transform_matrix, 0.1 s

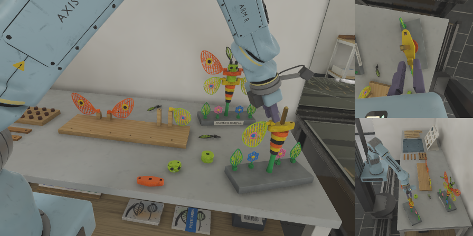R 433 -486 213, 17 -43 -89, -93 -38 0, 17. Base. Camera -126 -317 464, 88 13 -45, 16 -99 4
matrix: 0.336 -0.926 0.171 0.433 -0.819 -0.377 -0.433 -0.486 0.465 0.005 -0.885 0.213; gripper: 0.017
base: 0.000 0.000 0.000

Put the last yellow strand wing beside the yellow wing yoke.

matrix: 0.334 -0.927 0.171 0.431 -0.820 -0.375 -0.432 -0.484 0.465 0.004 -0.885 0.234
